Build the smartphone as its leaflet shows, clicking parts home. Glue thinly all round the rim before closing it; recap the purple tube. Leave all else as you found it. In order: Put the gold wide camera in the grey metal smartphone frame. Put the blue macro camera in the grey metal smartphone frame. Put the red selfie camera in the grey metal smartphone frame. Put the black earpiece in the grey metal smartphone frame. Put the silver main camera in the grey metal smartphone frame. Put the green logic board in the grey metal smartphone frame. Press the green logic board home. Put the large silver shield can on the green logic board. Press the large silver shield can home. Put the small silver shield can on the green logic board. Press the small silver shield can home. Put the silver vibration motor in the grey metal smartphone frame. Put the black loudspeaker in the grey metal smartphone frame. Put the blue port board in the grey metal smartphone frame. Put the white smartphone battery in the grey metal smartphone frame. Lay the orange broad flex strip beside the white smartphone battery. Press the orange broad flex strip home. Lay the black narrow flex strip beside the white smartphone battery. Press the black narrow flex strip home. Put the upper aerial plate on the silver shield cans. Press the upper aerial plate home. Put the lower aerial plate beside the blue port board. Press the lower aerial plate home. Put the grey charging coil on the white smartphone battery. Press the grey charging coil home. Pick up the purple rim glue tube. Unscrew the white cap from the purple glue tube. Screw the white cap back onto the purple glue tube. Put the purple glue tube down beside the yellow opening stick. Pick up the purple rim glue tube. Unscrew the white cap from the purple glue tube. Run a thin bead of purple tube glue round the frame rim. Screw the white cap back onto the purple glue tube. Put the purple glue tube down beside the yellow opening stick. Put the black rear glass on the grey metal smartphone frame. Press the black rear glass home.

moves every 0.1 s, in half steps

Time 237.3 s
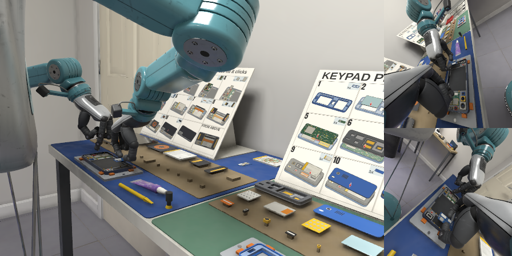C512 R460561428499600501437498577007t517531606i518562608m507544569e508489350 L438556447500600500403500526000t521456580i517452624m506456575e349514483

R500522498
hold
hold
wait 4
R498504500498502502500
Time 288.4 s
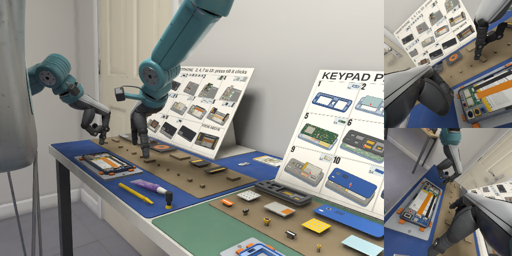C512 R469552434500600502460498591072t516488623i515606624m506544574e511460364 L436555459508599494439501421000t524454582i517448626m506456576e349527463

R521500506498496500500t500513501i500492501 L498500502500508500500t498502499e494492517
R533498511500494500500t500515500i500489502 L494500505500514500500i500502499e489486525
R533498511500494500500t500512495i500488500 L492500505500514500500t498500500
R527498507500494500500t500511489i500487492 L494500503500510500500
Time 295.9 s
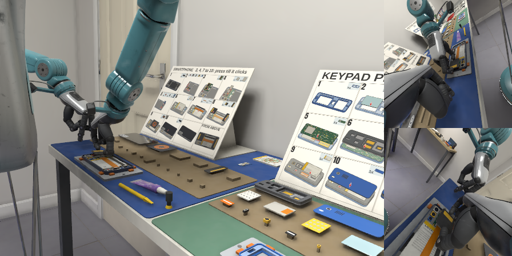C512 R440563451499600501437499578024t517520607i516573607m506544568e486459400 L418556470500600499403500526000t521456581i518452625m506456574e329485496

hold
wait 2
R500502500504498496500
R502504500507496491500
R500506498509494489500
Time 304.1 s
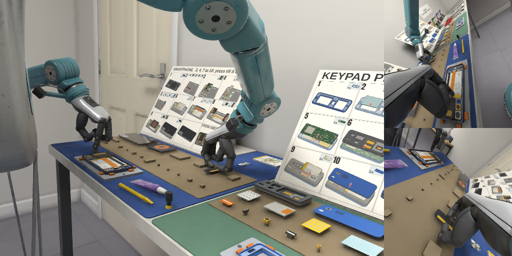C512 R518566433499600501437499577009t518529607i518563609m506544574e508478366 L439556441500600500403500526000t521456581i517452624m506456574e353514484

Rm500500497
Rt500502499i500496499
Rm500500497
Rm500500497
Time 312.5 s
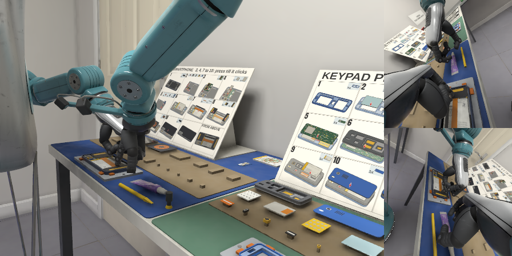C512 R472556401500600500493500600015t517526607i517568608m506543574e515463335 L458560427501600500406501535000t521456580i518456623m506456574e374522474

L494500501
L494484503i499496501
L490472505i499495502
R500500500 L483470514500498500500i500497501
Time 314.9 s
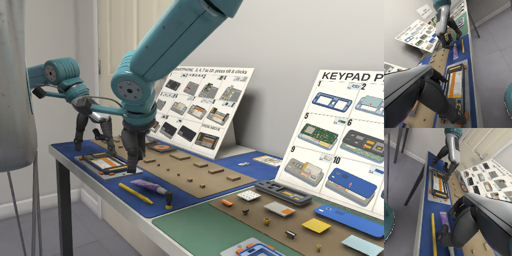C512 R472556401500600500493500600015t517526607i517568608m506543574e515463335 L439556441500600500404500526066t515508624i515398625m506456574e353514484

Lt500507498
hold
hold
Rt504502501i500503502m500500501
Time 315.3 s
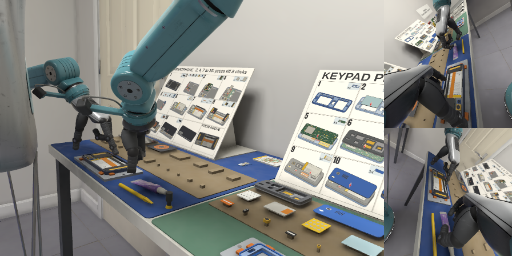C512 R472556401500600500493500600015t517526607i517568608m506543574e515463335 L439556441500600500404500526072t515512623i515395624m506456574e353514484

Rt525515502i499521508m499499515
Rt543533495i502548506m498529545
Rt544550482i504564491m498581544
Rt523558470i508552482m499602515
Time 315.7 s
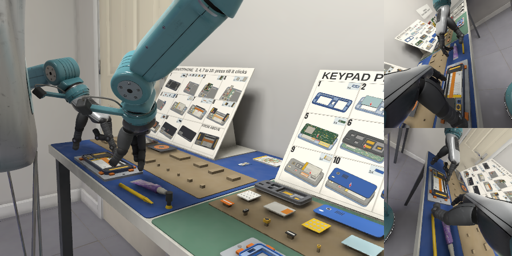C512 R472556401500600500493500600031t565563600i519625611m504592627e515463335 L439556441500600500404500526072t515512623i515395624m506456574e353514484

Rt497551468i509527484m500578487
Rt487531479i506510491m501535481
Rt490512492i502500500m500508494
Rt496494506i494478518m499480512
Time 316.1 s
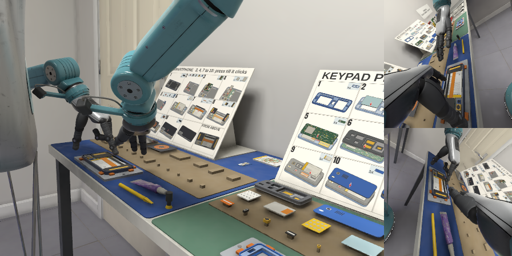C512 R472556401500600500493500600026t558602574i526641600m504647608e515463335 L439556441500600500404500526072t515513623i515395624m506456574e353514484

Rt494478513i491445530m499432515
Rt484463513i492419523m501404483
Rt471455502i497427508m503422455
Rt472462495i501457498m502463454
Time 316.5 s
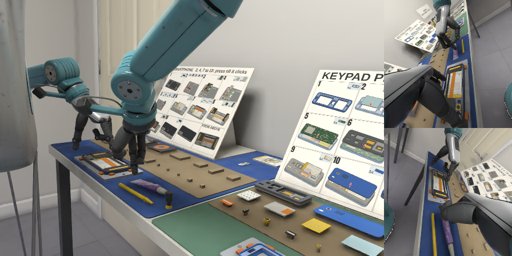C512 R472556401500600500493500600000t537562587i516557627m505546589e515463335 L439556441500600500404500526072t515513623i515395624m506456574e353514484

Rt480476496i501483496
Rt490488497i500496499m500499492
Rt496498497i500496499m500500497
Rt499499498i500499500
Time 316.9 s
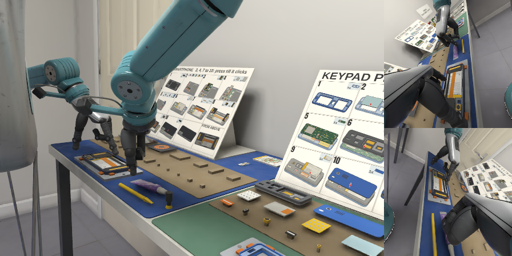C512 R472556401500600500493500600000t523545583i517548625m506544574e515463335 L439556441500600500404500526072t515513623i515395624m506456574e353514484

R497500506t499500498 L507500507500502500500t500494502i500504502
R486500518e499516514 L520498520500508500500
R475500531t499500498e498530522 L536498538500514500500i500504501
R468500540e497536532 L552496555500520500500
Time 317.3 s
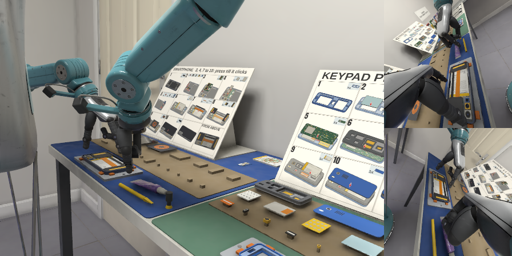C512 R469556405500600500493500600000t522544581i517548624m506544574e515466338 L444556447500600500406500533064t515507625i515399625m506456574e356512487

R468500540t499500499e496534537 L563494566500526500500
R473500533e495528531 L570494571500528500500
R482500522e496518519 L572494575500530500500
L572492575500530500500
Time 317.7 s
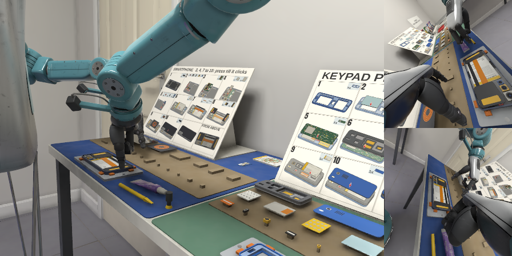C512 R464556411500600500493500600000t521544580i517547624m506544574e514472344 L458555462500600500414499552064t515507625i515399625m506456574e368506493

L572492575500530498500
L572496575500530498500
L570496573500528500500
L565496568500526500500
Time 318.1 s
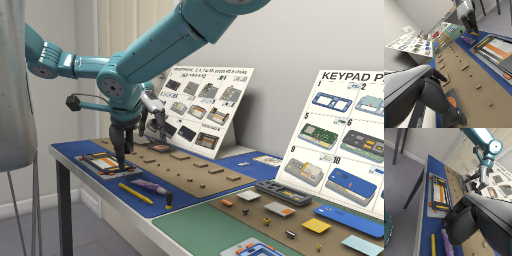C512 R464556411500600500493500600000t521544580i517547624m506544574e514472344 L473554477500600499427500569064t515507625i515399625m506456574e385501493

L550502551500522500500
L527518529
L509524511502504500500
L500516504
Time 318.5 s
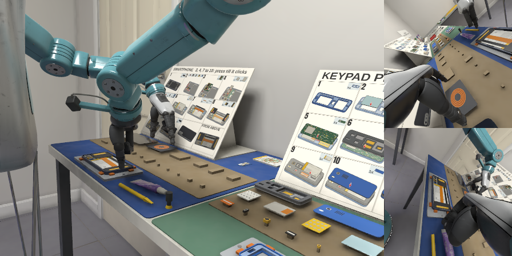C512 R464556411500600500493500600000t521544580i517547624m506544574e514472344 L478557483500600499433501574064t515507625i515399625m506456574e396498489

hold
hold
hold
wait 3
L500514500500502500500
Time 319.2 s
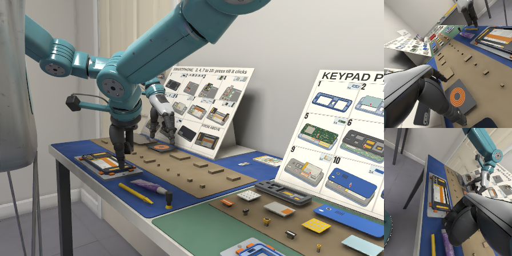C512 R464556411500600500493500600000t521544580i517547624m506544574e514472344 L478557483500600500433500574064t515507625i515399625m506456574e396499489

L500528498500504500500
L500532498500504500500
L500526498500504498500
hold
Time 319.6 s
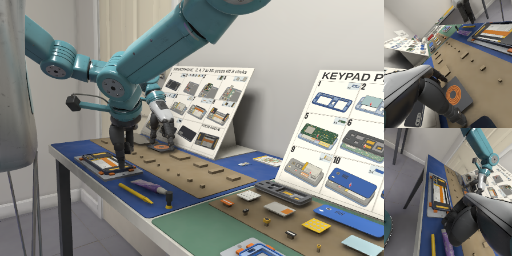C512 R464556411500600500493500600000t521544580i517547624m506544574e514472344 L478563483500600500435501576064t515507625i515399625m506456574e397500487

L500506500
hold
hold
L500500500t500500499
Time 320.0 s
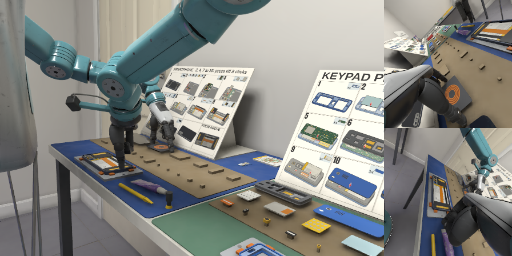C512 R464556411500600500493500600000t521544580i517547624m506544574e514472344 L478563483501600500435501576064t515507625i515399625m506456574e398501487

Lt500496499i500506500
Lt500496500
Lt500494500i500505500
Lt500493500i500505500
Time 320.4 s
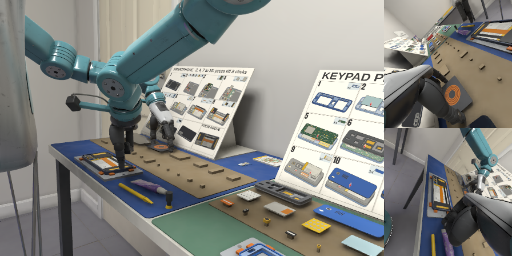C512 R464556411500600500493500600000t521544580i517547624m506544574e514472344 L478563483501600500435501576057t515503624i516405625m506456574e398500487

Li500506500
Lt500497501i500504501m500500499
Lm500500498
Lm500500497
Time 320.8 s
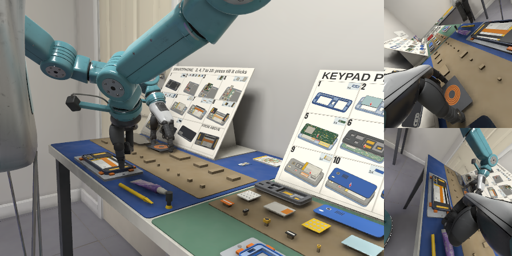C512 R464556411500600500493500600000t521544580i517547624m506544574e514472344 L478563483501600500435501576056t515502624i515406626m506456573e398500487

Lm500500497
hold
hold
R507500491 L500478500
R514500482e501502468 L495458494
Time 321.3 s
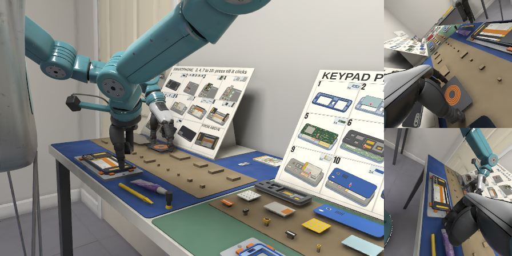C512 R464556410500600500493500600000t521544580i517547624m506544574e514472343 L478562483501600500435501576056t515502625i515406626m506456571e397500487

R516500480e500504462 L481456470
R512500483e499504468 L462468440
R507500491e498504482 L447484419500502500500
R502500498500502500500 L442494411
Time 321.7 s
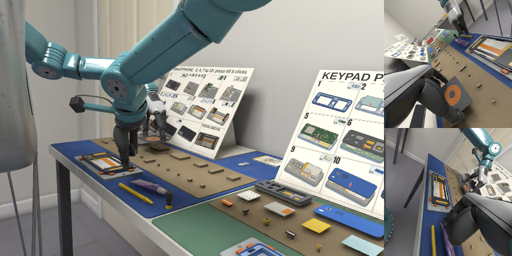C512 R467556407500600500493500600000t521544580i517547624m506544574e514472337 L471555472501600500435500576056t515502625i515406626m506456571e387501492

L440500408
L440500408
L440502408
L442500408498502502500
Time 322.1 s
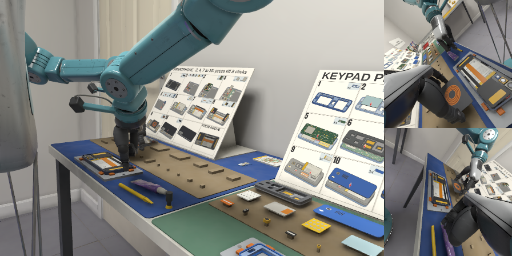C512 R467556407500600500494500600000t521544580i517547624m506544574e514473337 L459555453501600501436500576056t515502625i515406626m506456571e377506492

L444500411
L450504423
L467516449
L486524477
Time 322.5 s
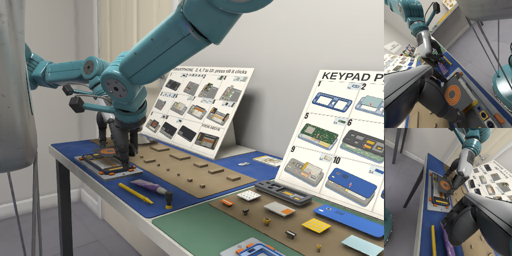C512 R467556407500600500494500600000t521544580i517547624m506544574e514473337 L449556437500600500436500577056t515502625i515406626m506456571e372510489

L497520494
hold
L500502500
hold
